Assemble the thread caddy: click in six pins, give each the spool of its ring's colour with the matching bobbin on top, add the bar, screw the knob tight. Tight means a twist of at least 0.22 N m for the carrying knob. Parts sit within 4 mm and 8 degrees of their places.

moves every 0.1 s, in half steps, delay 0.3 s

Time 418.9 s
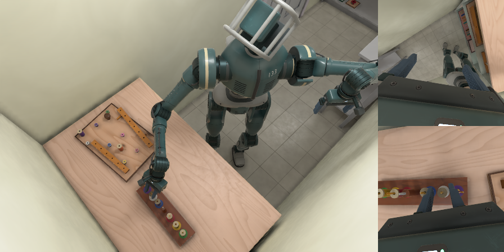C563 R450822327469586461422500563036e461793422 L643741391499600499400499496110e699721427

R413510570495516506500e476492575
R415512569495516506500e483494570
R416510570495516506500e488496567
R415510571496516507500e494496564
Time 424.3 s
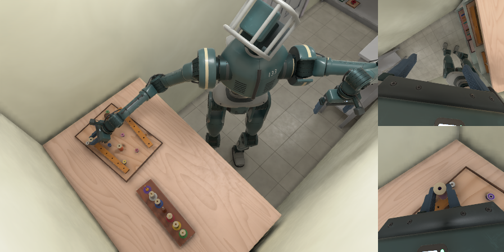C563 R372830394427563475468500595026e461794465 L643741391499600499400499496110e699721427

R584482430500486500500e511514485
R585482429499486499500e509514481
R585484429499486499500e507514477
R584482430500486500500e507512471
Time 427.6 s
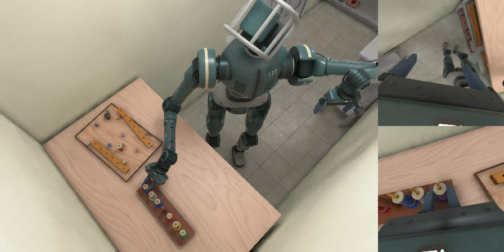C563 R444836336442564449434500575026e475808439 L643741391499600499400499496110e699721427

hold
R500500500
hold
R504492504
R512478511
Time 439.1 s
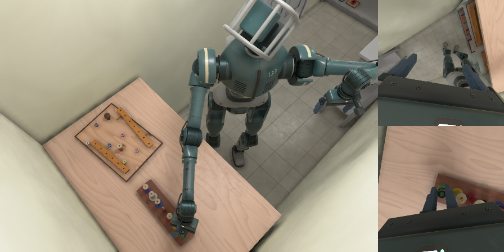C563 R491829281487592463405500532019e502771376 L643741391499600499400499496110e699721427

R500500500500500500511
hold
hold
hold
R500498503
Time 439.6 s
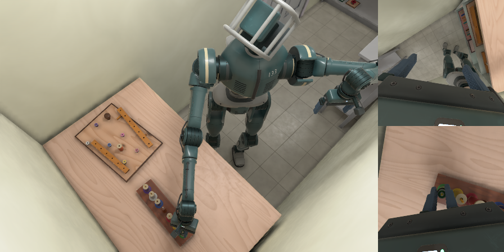C563 R491829281487592463405500532025e502771376 L643741391499600499400499496110e699721427

R503488511
R507476522
R505462539
R503454554497502500500e476566545
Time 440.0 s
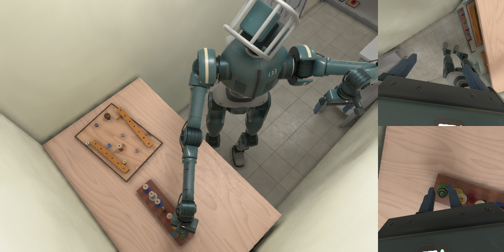C563 R491828281487592463405500532030e501773378 L643741391499600499400499496110e699721427

R482462565496504502500
R453478573493506502508
R431490578490508505500
R424498577489510503500
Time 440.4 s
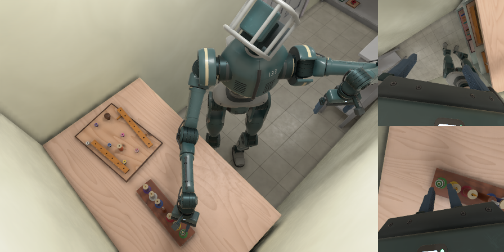C563 R492820290487591461405500532030e495787387 L643741391499600499400499496110e699721427

R424502577489510503500
R421504577488510505500e454538585
R421504577489510506500e458532586
R421506577489510506500e460524587
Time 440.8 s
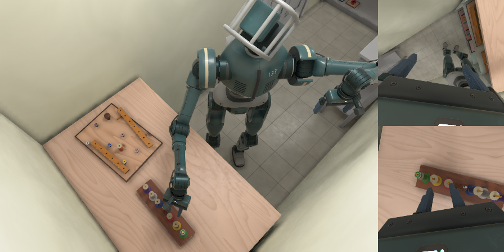C563 R478818306482588456408501538038e483797404 L643741391499600500400499496110e699721427

R422508575489510506500e446508594
R424508577489510506500e443498597
R424508577489510506500
R424512577489510506500
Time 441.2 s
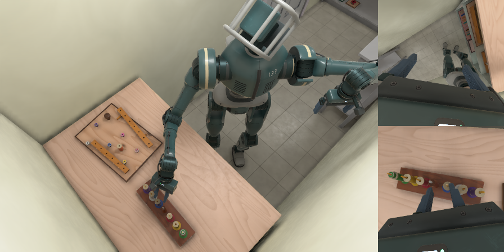C563 R461819323475583450411501545038e473802423 L643741391499600500400499496110e699721427

R425516575489510506500
R423520574491510508500e481488593
R425522575491510508500e482480592
R424520577491510508500e494484588
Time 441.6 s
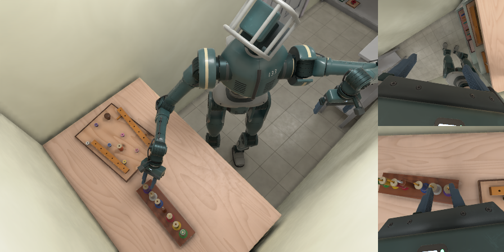C563 R445822339468577445414501551038e466802444 L643741391499600500400499496110e699721427

R424520577491510508500e495478584
R425522575491510508500e494474578
R428520572491508508500e504480568
R433518566492508506500e502476561
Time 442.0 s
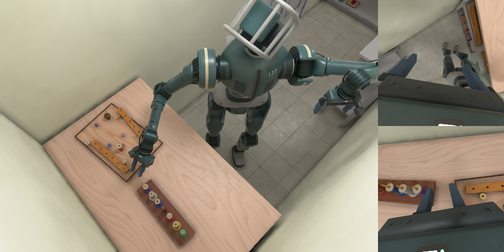C563 R428826355460571442418501557038e463798463 L643741391499600499400499496110e699721427

R448514553493506505500e495472544
R464510537496506504500e497480530
R479506521497504503500e502494515
hold
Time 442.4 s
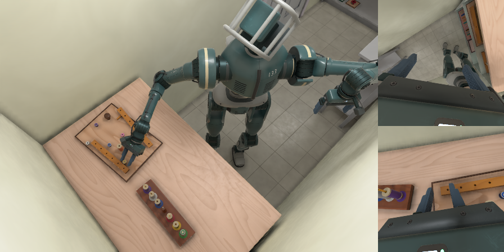C563 R414830370453565440422501562038e463792475 L643741391499600499400499496110e699721427

hold
hold
hold
R500502500
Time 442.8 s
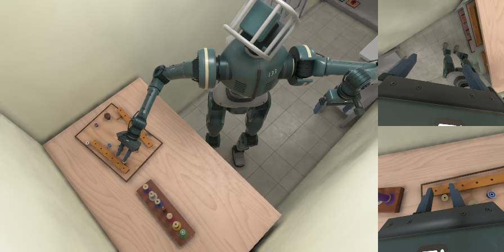C563 R410831374451563440423501564038e463791477 L643741391499600499400499496110e699721427

R500512500
R500526500
R501544501
R501556501
R500556500e519522488
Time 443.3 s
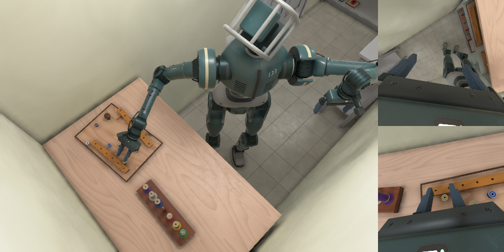C563 R410834374451563440423501564038e464792477 L643741391499600499400499496110e699721427

R500550500500500500494e518522489
R500536500
R501522501
R500510500
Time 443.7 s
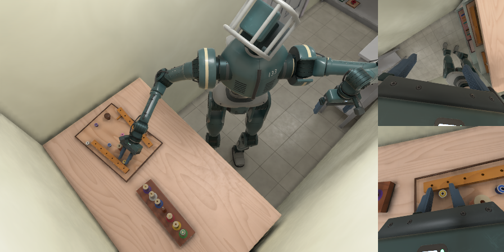C563 R410845374451563440423501564033e467796475 L643741391499600499400499496110e699721427

hold
hold
R500498500500500500484
hold
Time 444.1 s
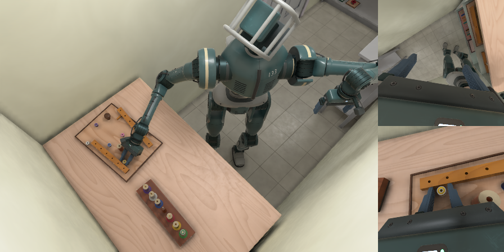C563 R410848374451563440423501564032e468797474 L643741391499600499400499496110e699721427

hold
hold
hold
hold
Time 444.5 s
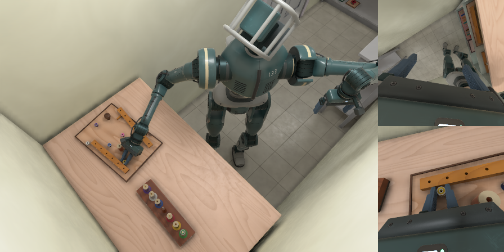C563 R410848374451563440423501564020e468797474 L643741391499600499400499496110e699721427

R500484500
R503466497
R515446484500498500500
R529438467500496500500e490494493
R546442445500494500500e493504475
R560454430500492500500e493512459
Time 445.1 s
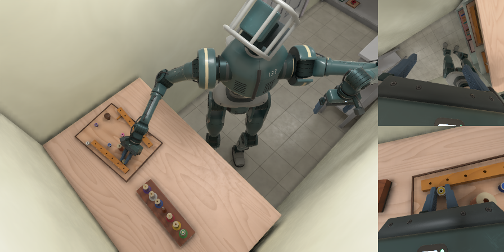C563 R410843374451563440423501564020e466795475 L643741391499600499400499496110e699721427

R568458424500490500500e493514451
R569460422500488500500e493512445
R568460424500488500500e492510440
R569460422499490499500
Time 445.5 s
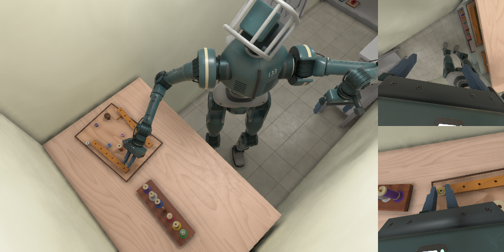C563 R421832362454563438420500560020e464797467 L643741391499600499400499496110e699721427

R571464421499490499500
R569470420500490500500e501510423
R569478420500490500500e511512421
R572484419500490500500e518512420
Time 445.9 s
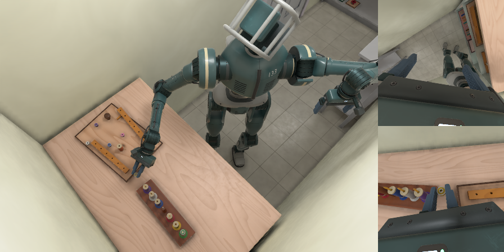C563 R436823345459563434415501553020e463799454 L643741391499600499400499496110e699721427

R575488419500488500500e524510419
R573492418500488500500e529508419
R573494418499490499500e537506420
R573496418499490499500e541502421
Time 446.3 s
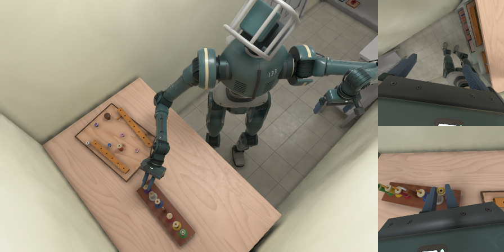C563 R451819328464563431412500547020e466802436 L643741391499600499400499496110e699721427

R575500416500488500500e544500424
R573504418500488500500e545496425
R571506424500490500500e547494432
R561508434500492500500
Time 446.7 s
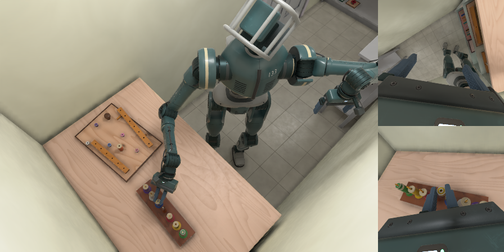C563 R467817310469563429408501540020e475802420 L643741391499600499400499496110e699721427

R545506449500494500500
R531504466499494499500
R515504484
R504502496
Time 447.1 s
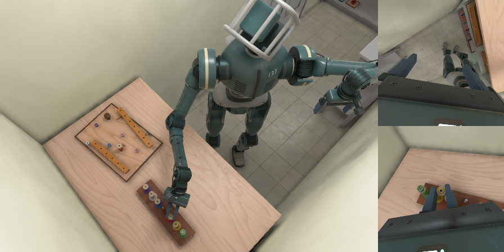C563 R481819295474563427406500533020e484800407 L643741391499600499400499496110e699721427

hold
hold
R499510501
R499518501
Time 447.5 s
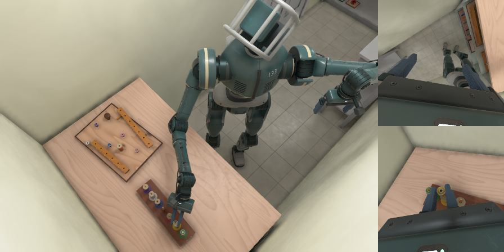C563 R484819291476563426405501531020e485800405 L643741391499600499400499496110e699721427

R500520500
R500518500
R500522500
R500524500
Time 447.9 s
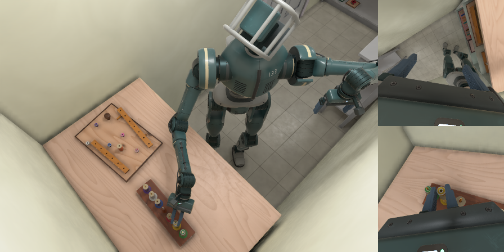C563 R484822291476563426405501531020e485800406 L643741391499600499400499496110e699721427

R500522500
R500520500
R501512501
hold
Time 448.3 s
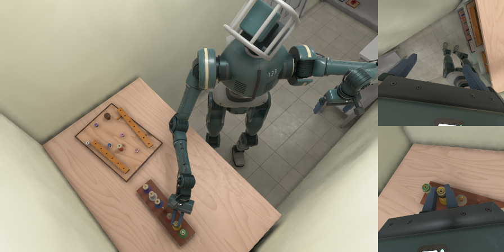C563 R483827292476563426405501531020e486801406 L643741391499600499400499496110e699721427

R500500500
hold
R500500500500500500510
R500500500
hold
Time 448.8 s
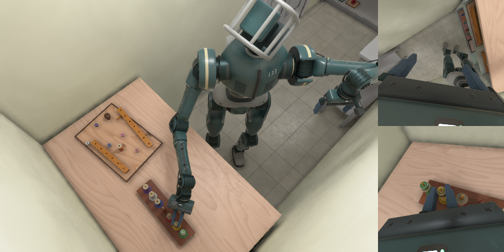C563 R484828292476563426405501531020e486801407 L643741391499600499400499496110e699721427

hold
R500498500
R499482501
R495466506500502500500
R482456527503506500500e488500511
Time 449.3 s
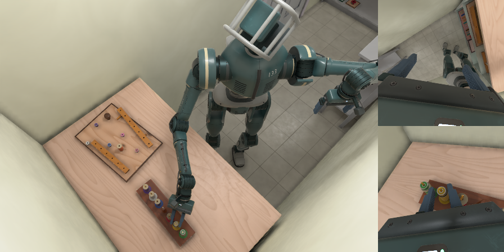C563 R484828292476563426405501531030e486801407 L643741391499600499400499496110e699721427

R467458551507510498508e479506527
R455472575508516497500
R445486588508520497500
R443500594508520497500
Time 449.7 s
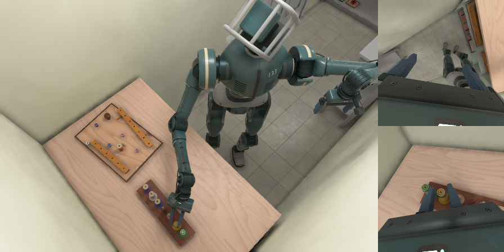C563 R481821295474564428406500534030e483801409 L643741391499600499400499496110e699721427

R440508597510520495500e467510567
R440514597510520495500e474510568
R440516597510520495500e476506569
R442518595508520494500e476502569
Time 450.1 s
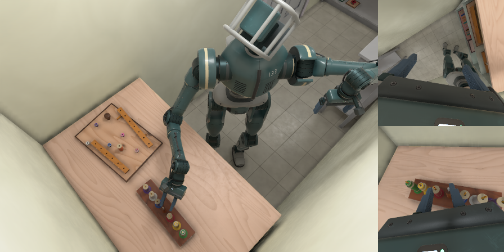C563 R470819314467569435411501546038e475804422 L643741391499600500400499496110e699721427

R442518595508520494500e479500572
R442518595508522494500e483498570
R442516595508522494500e487496569
R443516597509520492500e491494570
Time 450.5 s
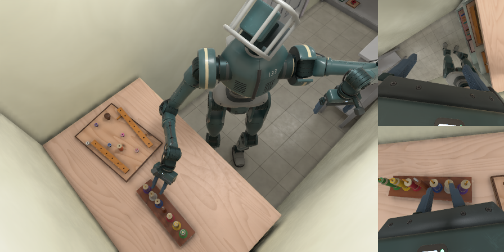C563 R457822334461574445419501559038e470804438 L643741391499600499400499496110e699721427

R443516597509520492500e495492568
R443518597508520494500e500492569
R444518595508520494500e505492566
R446516594507520493500e508492563
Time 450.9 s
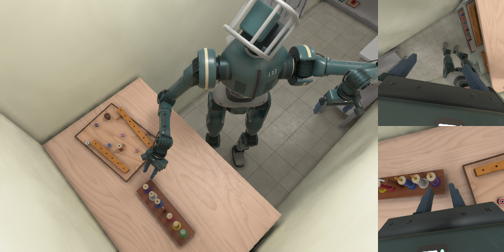C563 R445825355458579456429501570038e468803453 L643741391499600499400499496110e699721427

R446516594507520493500e509490559
R450514586507518493500e510492552
R456512573505516494500e512492540
R468510554504512496500
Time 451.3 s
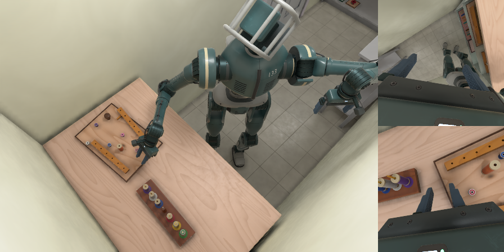C563 R433829375457584466440501580038e469801467 L643741391499600499400499496110e699721427

R479506535503508497500
R490504518
hold
R500500500
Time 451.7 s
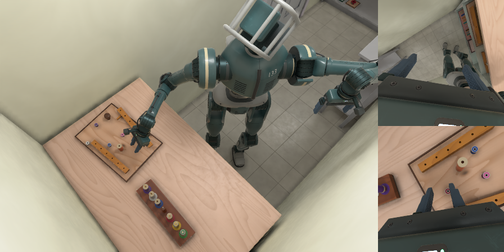C563 R425831389458587474448501586038e471800474 L643741391499600499400499496110e699721427

hold
hold
hold
R500512500
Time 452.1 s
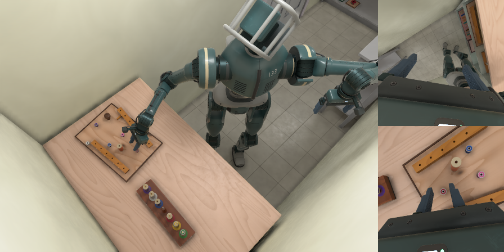C563 R424832391458587474449501586038e472800474 L643741391499600499400499496110e699721427

R500526500
R500546500
R501558499
R501558499e518514498
R500548500500500500494e517514496
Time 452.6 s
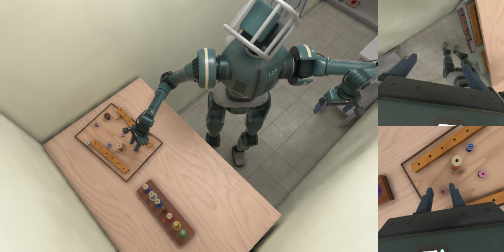C563 R424837391457587474449501586038e473801475 L643741391499600499400499496110e699721427

R500534500
R500522500
R500510500
hold
